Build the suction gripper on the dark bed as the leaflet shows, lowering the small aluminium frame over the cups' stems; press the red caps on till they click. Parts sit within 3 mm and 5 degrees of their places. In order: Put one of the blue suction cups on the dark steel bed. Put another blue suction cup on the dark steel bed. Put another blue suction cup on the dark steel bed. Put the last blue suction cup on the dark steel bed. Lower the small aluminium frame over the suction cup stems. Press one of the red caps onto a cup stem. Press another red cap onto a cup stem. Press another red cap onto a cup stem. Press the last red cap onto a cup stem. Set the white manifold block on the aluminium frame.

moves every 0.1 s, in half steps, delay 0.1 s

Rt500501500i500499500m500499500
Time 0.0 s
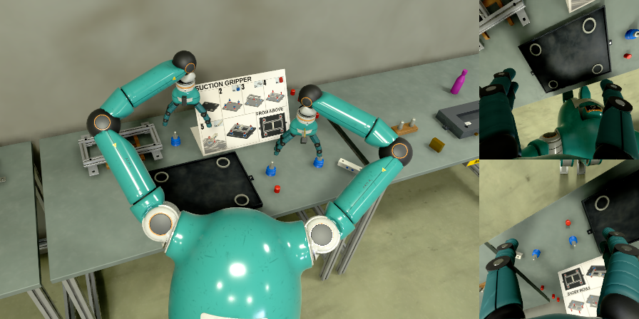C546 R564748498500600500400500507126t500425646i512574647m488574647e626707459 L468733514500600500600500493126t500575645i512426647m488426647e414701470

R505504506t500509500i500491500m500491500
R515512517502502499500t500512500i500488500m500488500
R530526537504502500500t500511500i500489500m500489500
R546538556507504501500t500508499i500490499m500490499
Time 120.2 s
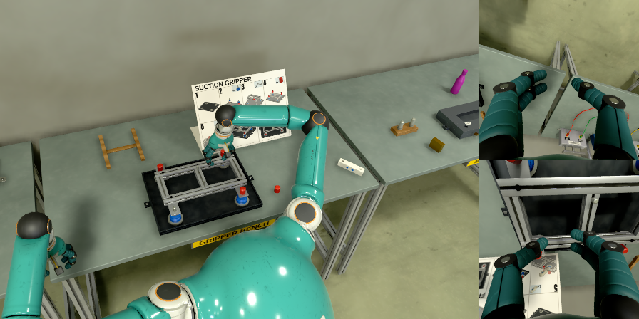C546 R502777513491599509409496460034t500474645i512525647m488525647e585724504 L387765391492599511421500439038t500528645i512473647m488473647e408727315

R619502491493486494500
R619502491493486494500
R619508491494486492500
R617516490494488492500
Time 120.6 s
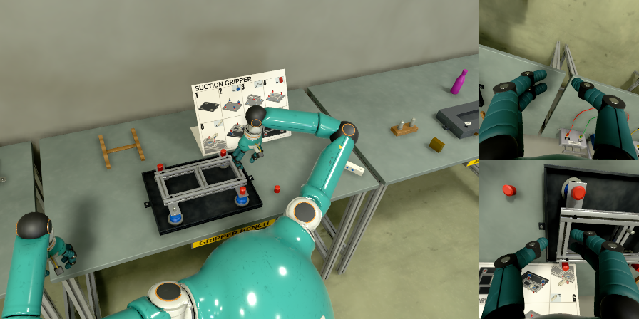C546 R529778511494600505413497450034t500474645i512525647m488525647e608729494 L387765391492599511421500439038t500528645i512473647m488473647e408727315

R610530491495488494500
R600544491497488493500e571528439
R574558494497492495500
R543562498498496496500
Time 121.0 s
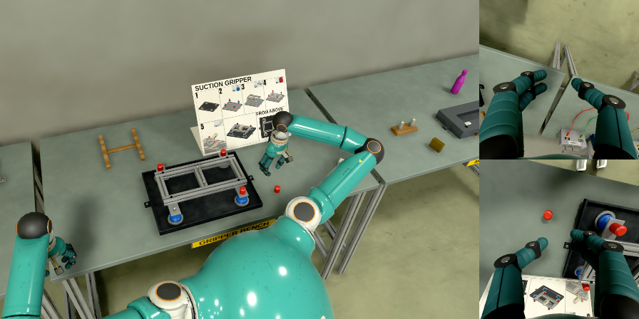C546 R552785508499600501418500443034t500474645i512525647m488525647e624735481 L387765391492599511421500439038t500528645i512473647m488473647e408727315

R522550499498498496500
R506530499
R500514500
R500504500
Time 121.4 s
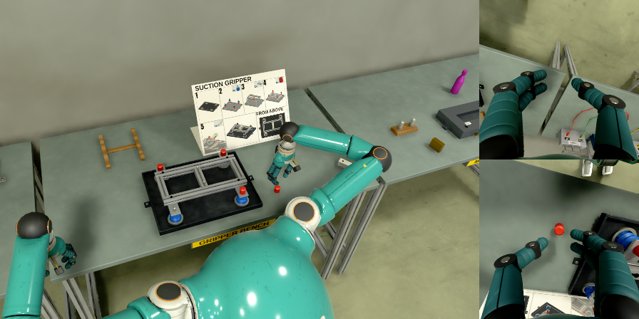C546 R556795508500600500419500441034t500474645i512525647m488525647e625735479 L387765391492599511421500439038t500528645i512473647m488473647e408727315

hold
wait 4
R498498501
hold
hold
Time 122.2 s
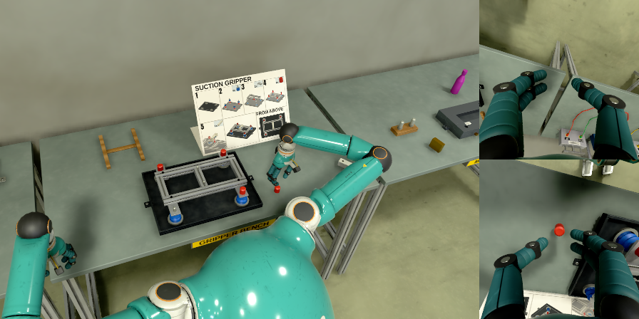C546 R556795508500600500419500441034t500474645i512525647m488525647e625735479 L387765391492599511421500439038t500528645i512473647m488473647e408727315

hold
R500516504
R501534506t500503500i500496500m500496500
R500550504t500504500i500495500m500495500
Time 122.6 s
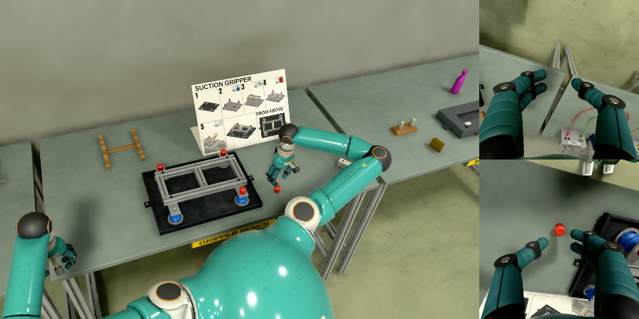C546 R556798509500600500419500441034t500474645i512525647m488525647e625735479 L387765391492599511421500439038t500528645i512473647m488473647e408727315

R499556503i500495500
R498546501t500504500i500495500m500495500
R500530500t500504500i500495500m500495500
R500516500t500504500i500495500m500495500
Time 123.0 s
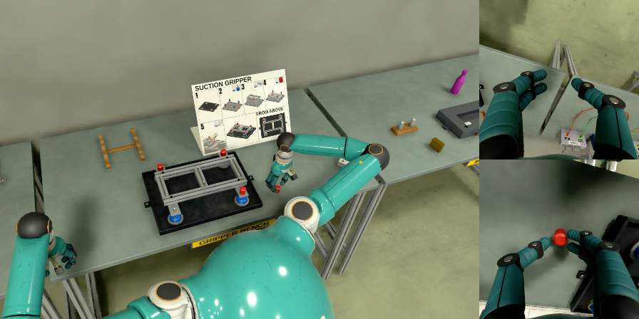C546 R556808509500600500419500441023t500479645i512519647m488519647e623735481 L387765391492599511421500439038t500528645i512473647m488473647e408727315

Rt500504500i500495500m500495500
R500500500t500504501i500495500m500495500
Rt500499500i500494500m500495500
Rt500505498i500495498m500496498
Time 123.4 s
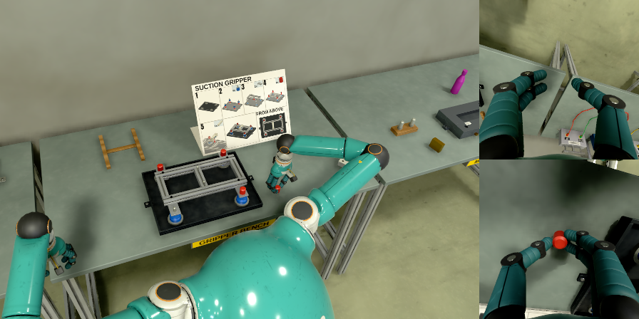C546 R556809509500600500419500441016t500482646i512515647m488515647e623735481 L387765391492599511421500439038t500528645i512473647m488473647e408727315

Rt500518492i500487494m500487494
Rt500530484i500479489m500480490
Rt500532482i500477488m500478489
Ri500476488m500477489
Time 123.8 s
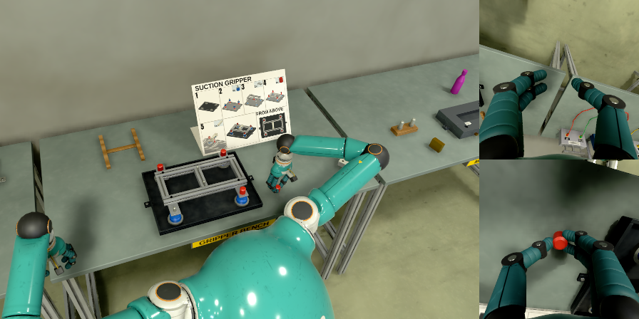C546 R556809509500600500419500441011t500485644i512513646m488513646e623735481 L387765391492599511421500439038t500528645i512473647m488473647e408727315

Rt500529484
R500498500
R500486500
R497468499
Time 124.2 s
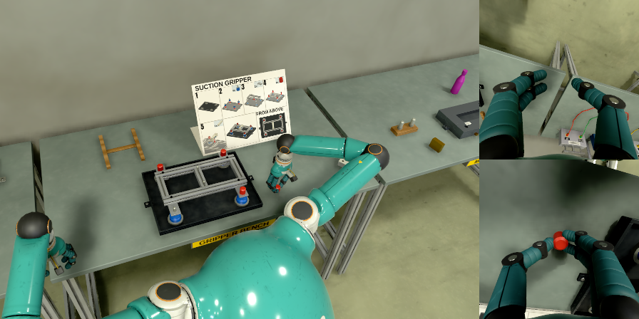C546 R556808509500600500419500441010t500485644i512513646m488513646e624735480 L387765391492599511421500439038t500528645i512473647m488473647e408727315

R492440497
R483416492
R466406483500502500500
R447410476498504501500
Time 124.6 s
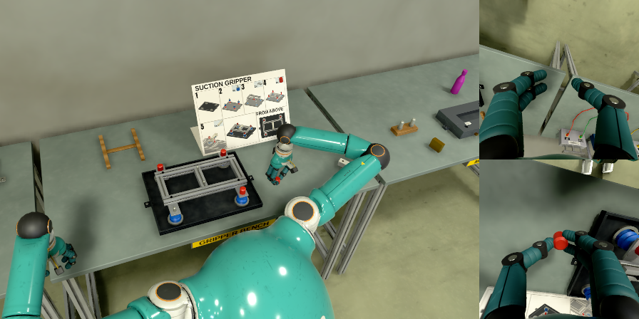C546 R552791507500600501419500442010t500485644i512513646m488513646e622733482 L387765391492599511421500439038t500528645i512473647m488473647e408727315

R427426470498506501500
R413444463499508498500
R404464459499508498500
R398480457500508500500e406466554
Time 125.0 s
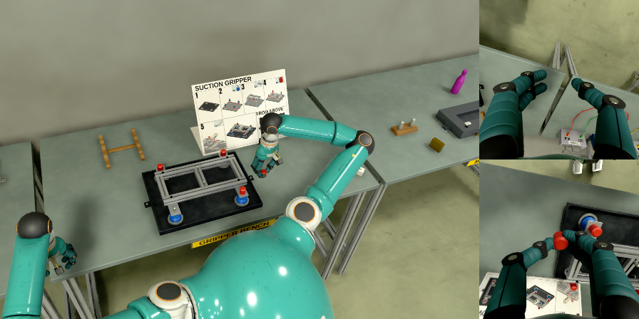C546 R533778499500600500416500446010t500485644i512513646m488513646e607729494 L387765391492599511421500439038t500528645i512473647m488473647e408727315

R396490456500508500500e400462546
R394494456500508500500e393466541
R397498457498508501500e391472531
R394498456499508503500e391474522
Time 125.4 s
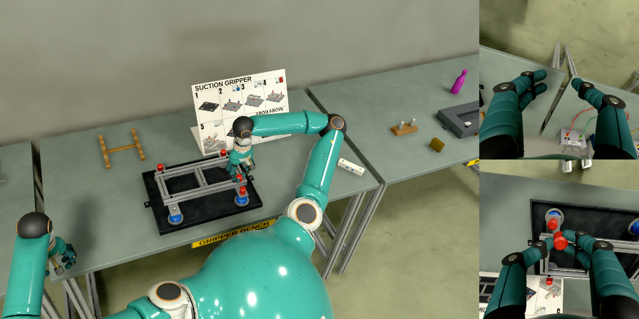C546 R510776490501600500412501452010t500485644i512513646m488513646e583721503 L387765391492599511421500439038t500528645i512473647m488473647e408727315

R396498456501508502500e387478513
R396498456501508502500e384480503
R396500456498508501500e387484495
R396500456498508501500e388486486
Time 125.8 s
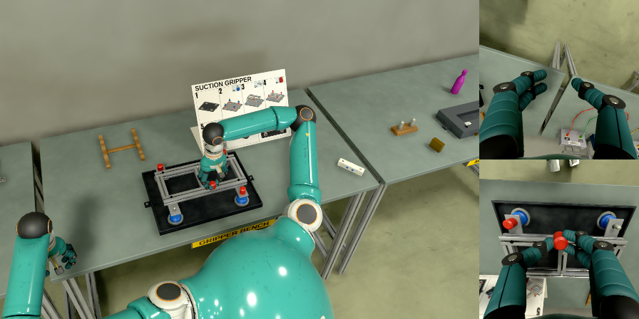C546 R486776480501600500409501458010t500485644i512513646m488513646e557716504 L387765391492599511421500439038t500528645i512473647m488473647e408727315

R398504457501508502500
R402508459501508502500
R418514465501506502500
R437520474501504502500
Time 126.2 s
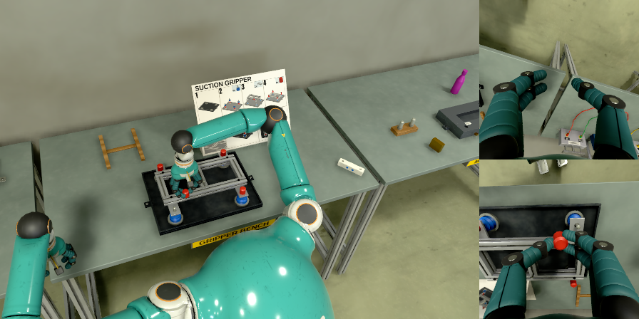C546 R465778471501600500407501463010t500485644i512513646m488513646e534716499 L387765391492599511421500439038t500528645i512473647m488473647e408727315

R462520485e463506486
R481518493499502503500e486500493
R495510498e497500499
Re501502502
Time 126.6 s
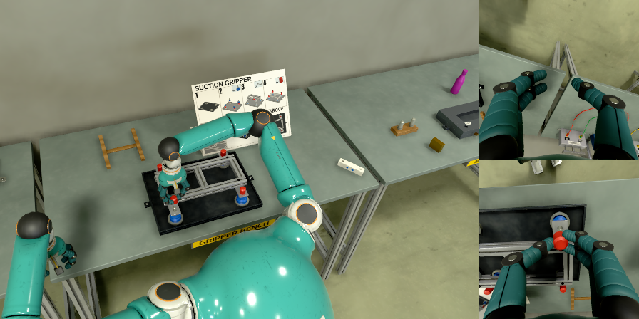C546 R460782469500600500407500464010t500485644i512513646m488513646e529717497 L387765391492599511421500439038t500528645i512473647m488473647e408727315

hold
R500500500
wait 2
R501514502497500503500t500528485i500475487
R500526504494500507500
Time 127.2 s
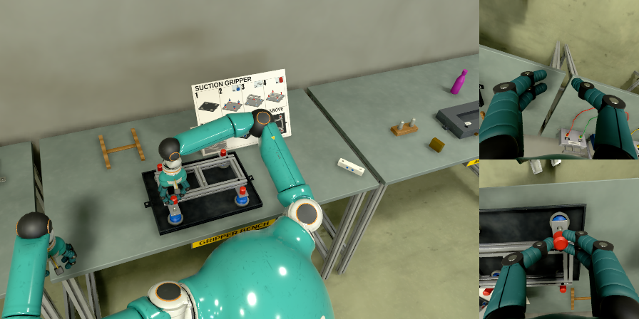C546 R460782469499600500407499464010t500485644i512513646m488513646e530718498 L387765391492599511421500439038t500528645i512473647m488473647e408727315

R500530504494500507500
R499528503494500507500
R498524501
R500522500
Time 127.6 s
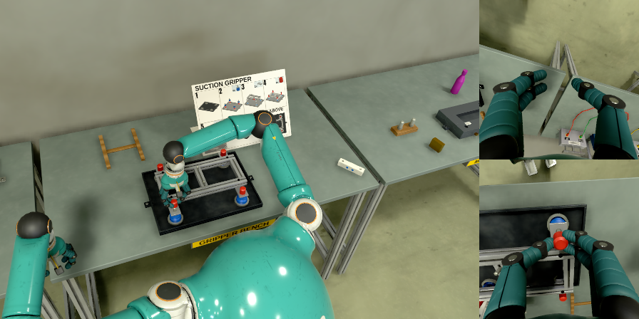C546 R460788469494600495407493465010t500485644i512513646m488513646e532722501 L387765391492599511421500439038t500528645i512473647m488473647e408727315

R500522500
R500522500
R500522500
R500520500
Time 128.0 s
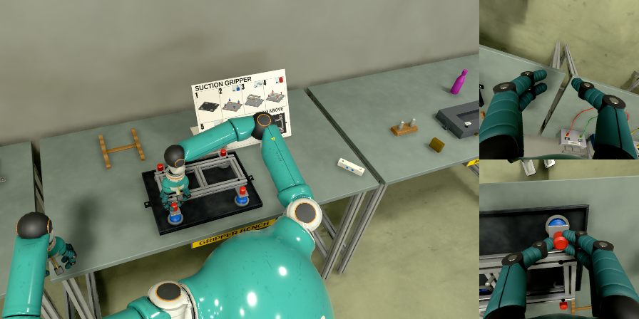C546 R460793469494600495407493465010t500485644i512513646m488513646e531724502 L387765391492599511421500439038t500528645i512473647m488473647e408727315

R500518500
R500520500
R500526500
R499528503e493506499
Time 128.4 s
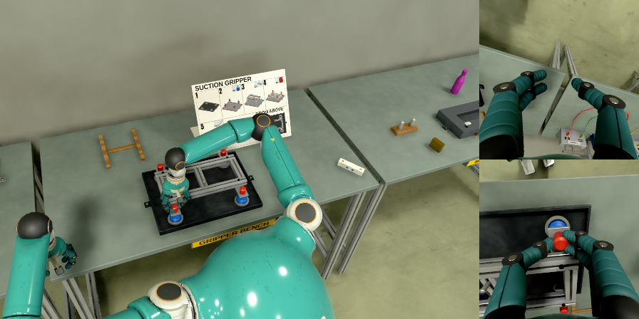C546 R460795469493600496407492465010t500485644i512512646m488512645e531725502 L387765391492599511421500439038t500528645i512473647m488473647e408727315

Rt500528484i500477489
R501526502
hold
hold
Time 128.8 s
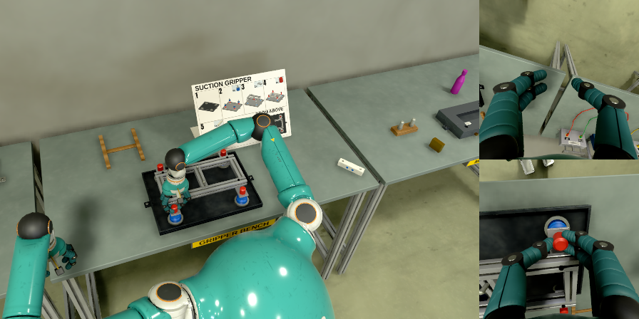C546 R459796469493600496407492465009t500486643i512512645m488512645e531725502 L387765391492599511421500439038t500528645i512473647m488473647e408727315

R501518502
R501510502
R501504502
R501498502
R501494502
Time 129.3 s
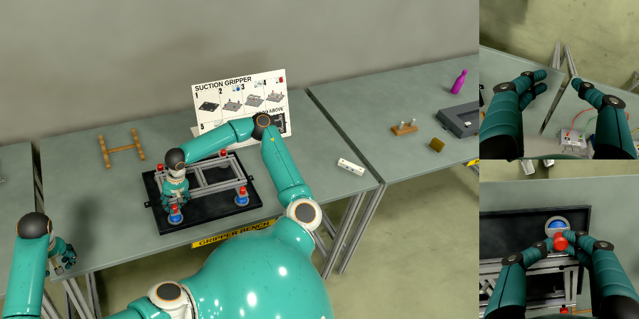C546 R460795469494600495407493465010t500486643i512512646m488512645e531725502 L387765391492599511421500439038t500528645i512473647m488473647e408728315

R501492502
hold
hold
hold
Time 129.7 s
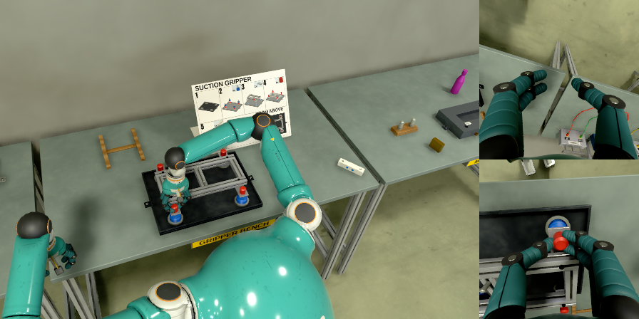C546 R460794469494600495407493465010t500486643i512512646m488512645e531724502 L387765391492599511421500439038t500528645i512473647m488473647e408727315

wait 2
R500502500t500515493i500487495m500488495
R500508500t500501500i500499500m500499500
Rt500499500i500501500m500501500
Rt500498500i500503500m500503500
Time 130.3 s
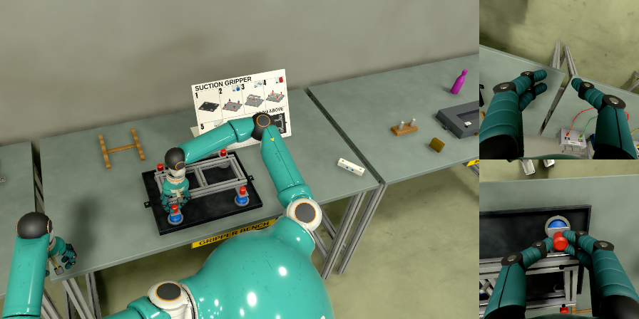C546 R460795469494600495407493465013t500483644i512514646m488513646e531725502 L387765391492599511421500439038t500528645i512473647m488473647e408727315

Rt500497500i500504500m500504500
R500504500t500494500i500508500m500508500
Rt500492501i500509500m500510500
Rt500495501i500507500m500507500
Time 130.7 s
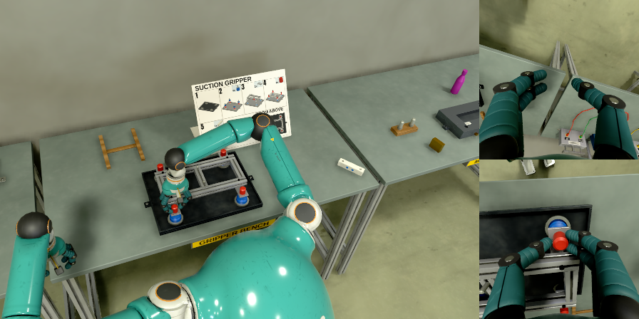C546 R460796469494600495407493465025t500478644i512521646m488520646e531725502 L387765391492599511421500439038t500528645i512473647m488473647e408727315

R500498500i500503500m500503501
R500486500
R503468501
R519442507500498500500
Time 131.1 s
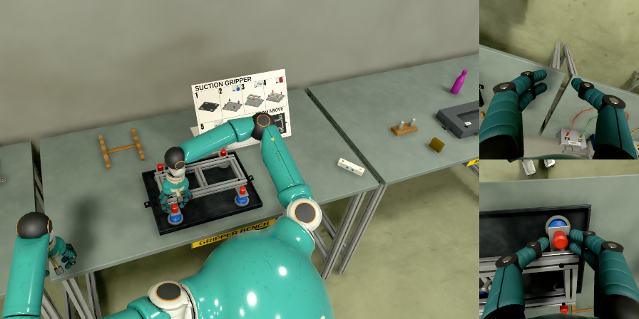C546 R460792469494600495407493465031t500476645i512524646m488523647e532723501 L387765391492599511421500439038t500528645i512473647m488473647e408727315

R538420515500496500500t500496501i500504501m500504500e547462501
R567432526500492500500t500493501i500506501m500507500e575466509
R594458536502490499500t500494500i500506500m500506500e599484518
R608482543501490497500e610500519
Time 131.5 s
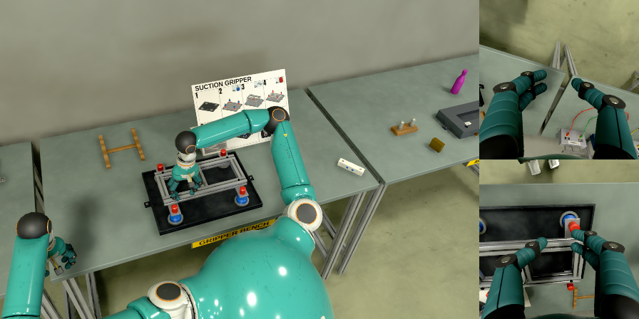C546 R474778475494600496409493460041t500470646i512528647m488529647e548717504 L387765391492599511421500439038t500528645i512473647m488473647e408727315

R611494545501490497500e615510515
R611498545501488497500e618516507
R611500545501488497500e617518496
R611502545499490498500e617520486
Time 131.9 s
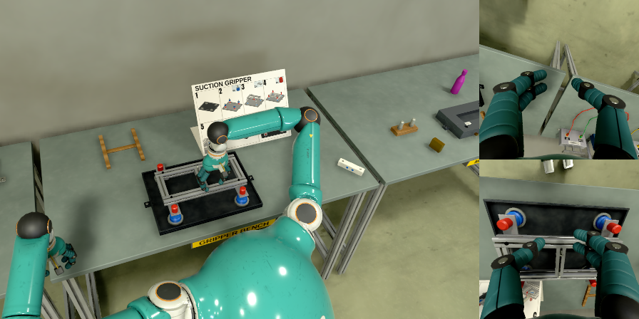C546 R499777485495600496412494452044t500469645i512530646m488530647e574721505 L387765391492599511421500439038t500528645i512473647m488473647e408727315

R611500545501490497500
R611502544501488497500
R609502544501488497500
R611500545501490497500
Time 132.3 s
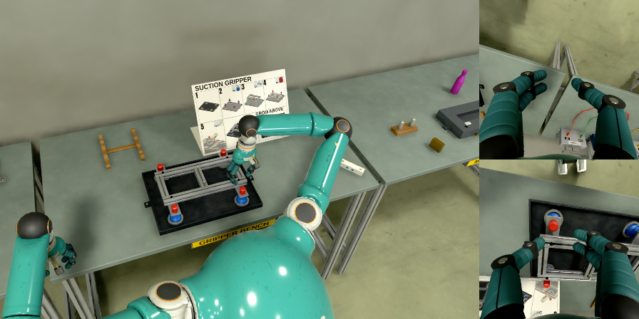C546 R523777495496600496417495445044t500469645i512530646m488530647e600726498 L387765391492599511421500439038t500528645i512473647m488473647e408727315

R611500545501490497500
R611500545501490497500
R610500546501488497500
R610500546501488497500e563528440
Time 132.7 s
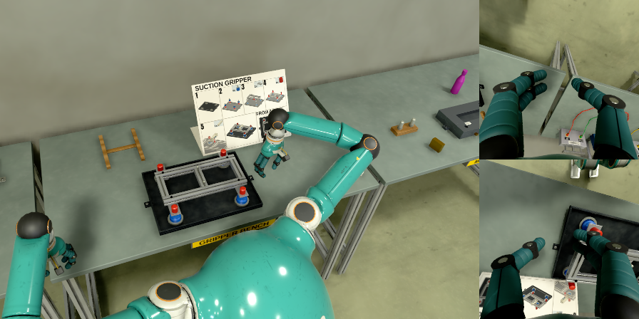C546 R548777505497600496422496438044t500469645i512530646m488530647e620732484 L387765391492599511421500439038t500528645i512473647m488473647e408727315

R611500545504490498500
R611500545504490498500
R611500545501488497500
R610500546501488497500e527518459
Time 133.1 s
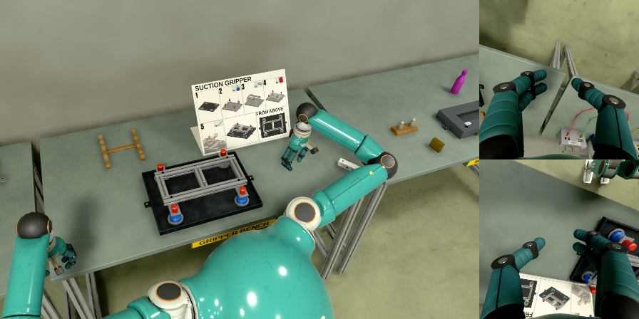C546 R574777515498600497427497432044t500469645i512530646m488530647e631737471 L387765391492599511421500439038t500528645i512473647m488473647e408727315

R610500546503488497500e522506461
R610500546504488498500e515492465
R610500546502490499500e510482469
R610500546504490498500
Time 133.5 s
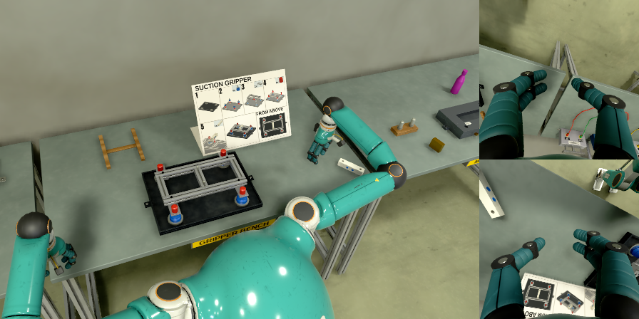C546 R598777525499600498433497426044t500469645i512530646m488530647e634737463 L387765391492599511421500439038t500528645i512473647m488473647e408727315

R610500548504488498500
R610502546504488498500
R610504546503490497500
R601524546503490497500e491504519
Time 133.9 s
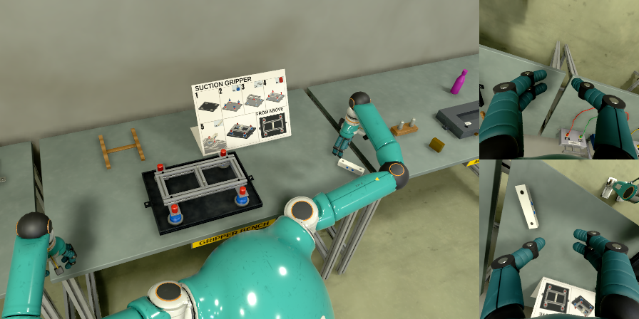C546 R623777535499600499439499421044t500469645i512530646m488530647e634735463 L387765391492599511421500439038t500528645i512473647m488473647e408727315

R587550541502490499500e491510524
R560564530502494499500
R533568518503496497500
R510556508
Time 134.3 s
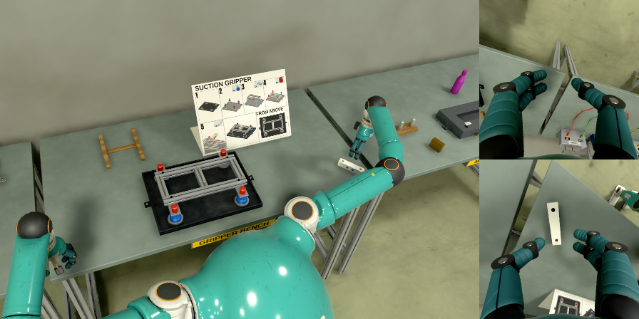C546 R638790541500600499443500418044t500469645i512530646m488530647e633737467 L387765391492599511421500439038t500528645i512473647m488473647e408727315

R502536504
R498516501
R498504501
hold
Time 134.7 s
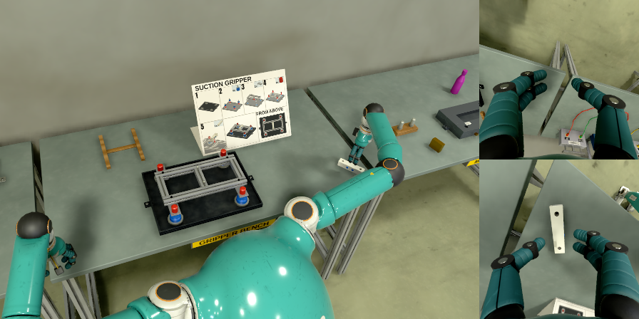C546 R638795541501600500444501417044t500469645i512530646m488530647e633737466 L387765391492599511421500439038t500528645i512473647m488473647e408727315

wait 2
R499510503
R498522505
R497536508499498503500
R495546509t500504500i500496500m500495500
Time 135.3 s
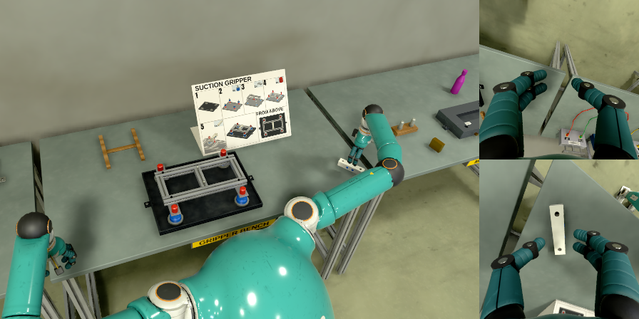C546 R638798542501600500444500417044t500469645i512530646m488530647e632738468 L387765391492599511421500439038t500528645i512473647m488473647e408727315

R496548506t500505500i500495500m500494500
R498544501
R500534500t500505500i500495500m500494500
R500520500t500505500i500496500m500494500
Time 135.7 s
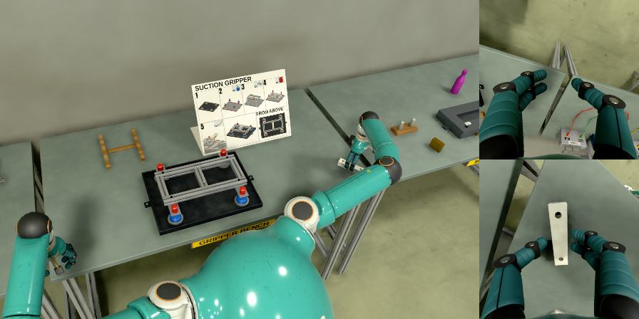C546 R637808543500600499444499417034t500474645i512526646m488524647e632739469 L387765391492599511421500439038t500528645i512473647m488473647e408727315

R500510500t500505500i500496500m500494500
Rt500505500i500496500m500494500
R500500500t500505500i500496500m500494499
Rt500500501i500496500m500499499
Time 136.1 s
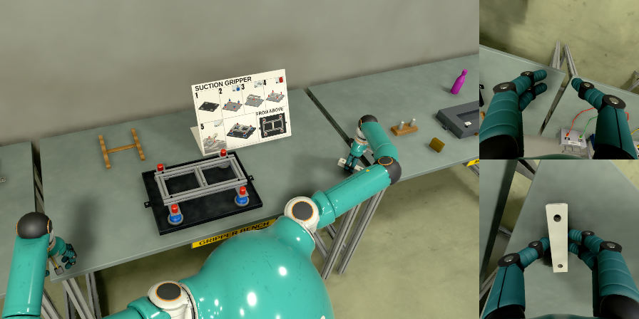C546 R637810543500600500444499417024t500479645i512521646m488519647e632739470 L387765391492599511421500439038t500528645i512473647m488473647e408727315

Rt500499500i500496500
Ri500495500
Rt500506498i500499499m500496499
Rt500512496i500496498m500492498
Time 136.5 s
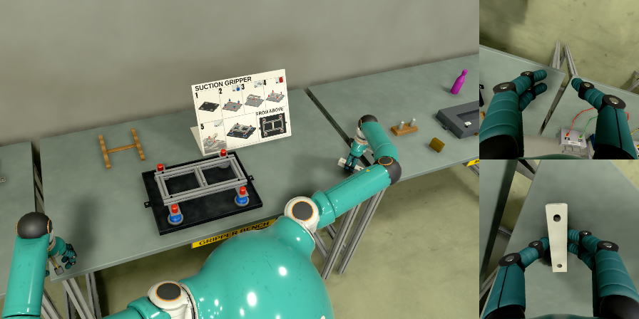C546 R637810543500600500444500417023t500478646i512518647m488518646e632739470 L387765391492599511421500439038t500528645i512473647m488473647e408727315

Rt500517494i500493497m500489497
Ri500490496m500488496
R500496500i500490497
R500484500
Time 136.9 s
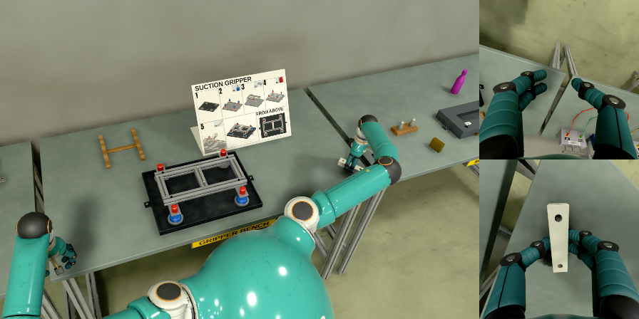C546 R637810543500600500444499417020t500481645i512519646m488518646e632739469 L387765391492599511421500439038t500528645i512473647m488473647e408727315

R497466499e504502494
R490436498500502500500e505500487
R482410495
R464400488500504500500
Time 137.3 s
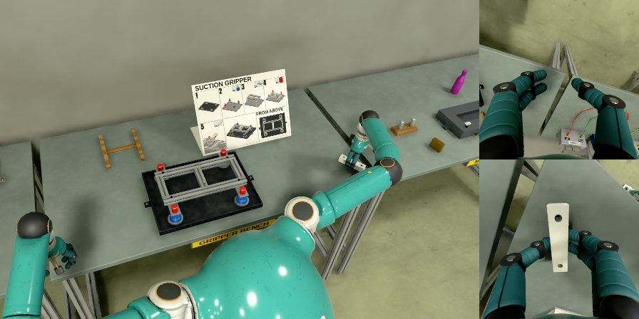C546 R636800543499600500444500417020t500481645i512518646m488518646e633738467 L387765391492599511421500439038t500528645i512473647m488473647e408727315

R442404485500506500500
R421422481497508499500
R405442476498512501500
R393462474498512501500e499502503
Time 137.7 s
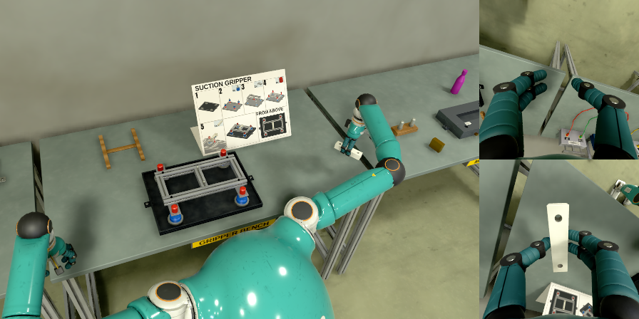C546 R621781539500600500439500421020t500481645i512518646m488518646e633735466 L387765391492599511421500439038t500528645i512473647m488473647e408727315

R388480472498512501500e496504511
R386492473498512501500e491498518
R384496472498514501500e487496524
R384496472498514501500e481494531
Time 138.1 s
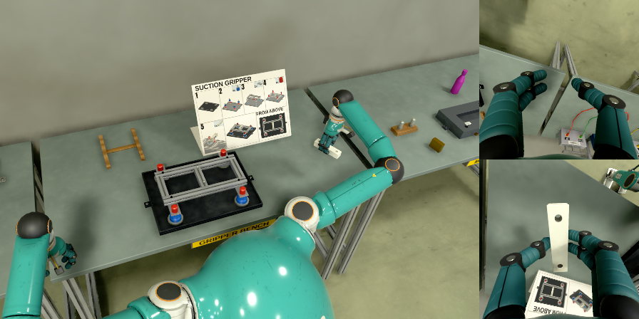C546 R597776533500600500432500427020t500481645i512518646m488518646e631735470 L387765391492599511421500439038t500528645i512473647m488473647e408727315

R384496472498512501500e476492538
R385496471499512503500e471492542
R385494471501514502500
R385496471498514501500
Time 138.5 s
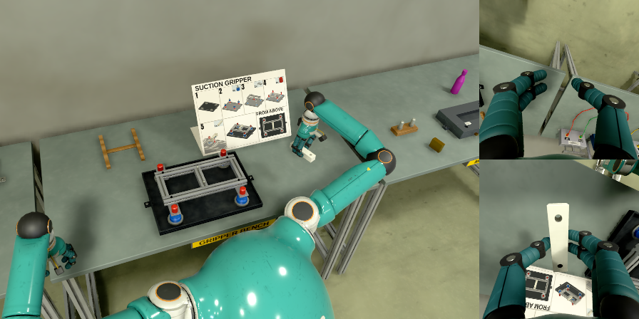C546 R571776527500600500425500434020t500481645i512518646m488518646e624733479 L387765391492599511421500439038t500528645i512473647m488473647e408727315

R385496471498512501500
R386496473498512501500
R386496473500514500500
R385496471501514502500
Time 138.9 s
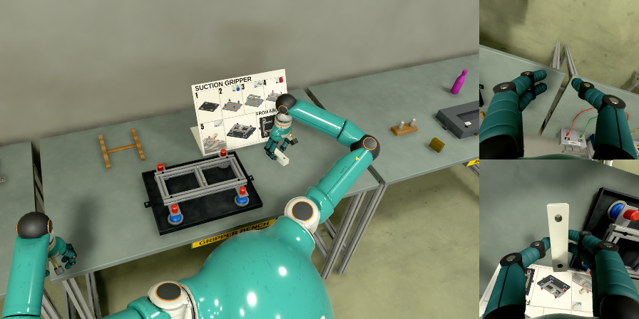C546 R545775521500600500419500442020t500481645i512518646m488518646e610730493 L387765391492599511421500439038t500528645i512473647m488473647e408727315

R385496471499514503500e416486552
R386496473498512501500e409482546
R386496473500512500500e402482541
R385496471501514502500e397486534
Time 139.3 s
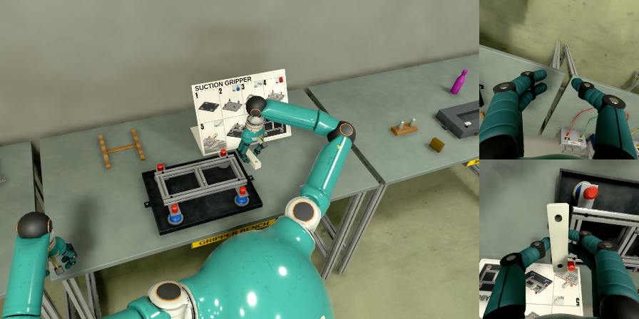C546 R520774514500600499413500450020t500481645i512518646m488518646e590727503 L387765391492599511421500439038t500528645i512473647m488473647e408727315

R385496471501514502500e395486526
R388502472500512500500
R392506475501512502500t500513495m500487495
R407514479501510502500
